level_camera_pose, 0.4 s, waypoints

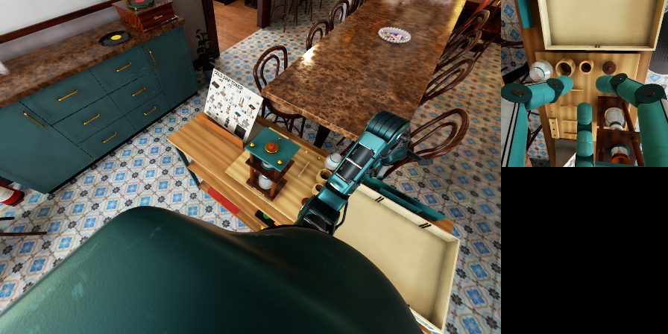R 403 525 323, 14 99 5, -92 15 -35, 31, tips 0 -24 153, 20 12 153, -20 12 153. Base. Head 38 59. Camera 934, 0 85 52, 100 0 0
R601631331514599505408515465031t500500500i500500500m500500500 B500500500 E500500

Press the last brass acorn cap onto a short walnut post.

R601631330514599505408514465031 B448496603
